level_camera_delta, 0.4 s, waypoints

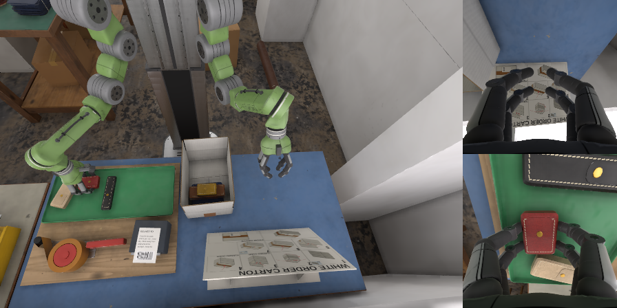R -562 884 321, 0 100 1, 17 1 -98, 50, tips 18 -33 146, 18 33 146, -18 32 146, -18 -33 146. L 187 680 303, 13 89 -43, 99 -10 9, 20, tips 18 18 147, 18 -18 146, -18 -18 146, -18 18 146. Base. Camera 1713, 5 88 47, 100 -5 0

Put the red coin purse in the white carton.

R502470500500500500485t500508499i500488498m500489498r500512498 L500500500500500500501t500500500i500500500m500500500r500500500 B500500500
